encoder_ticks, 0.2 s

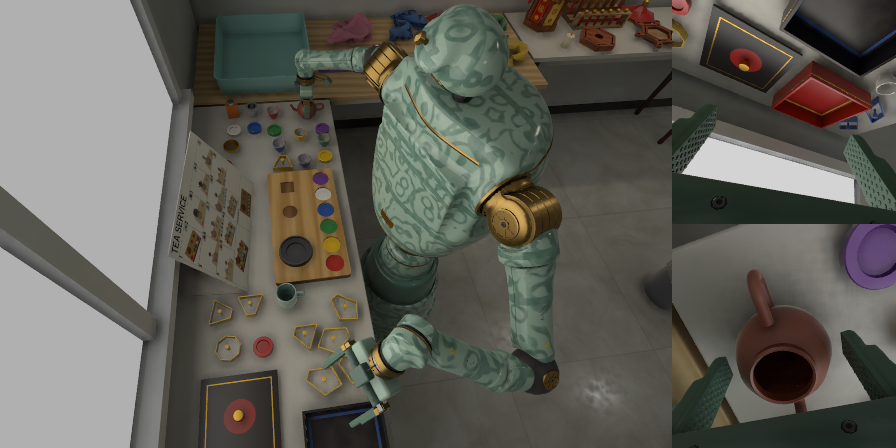R joints -42 44 47 72 88 -86 0, 66 -694 46, 0 0 -100, 40 92 0, 94. L joints 14 49 -9 129 66 -101 66, 466 331 270, 64 0 -77, -1 100 0, 110. Torso joints 412. Base. Camera 559 407 1095, -28 -45 -85, -89 46 4
1567,2545,2581,2864,3054,1064,2051,94,2210,2610,1945,3514,2804,898,2796,110,412,0,0,2048

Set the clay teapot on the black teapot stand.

1589,2542,2561,2838,3038,1085,2032,94,2209,2610,1945,3514,2804,898,2796,110,412,0,0,2048
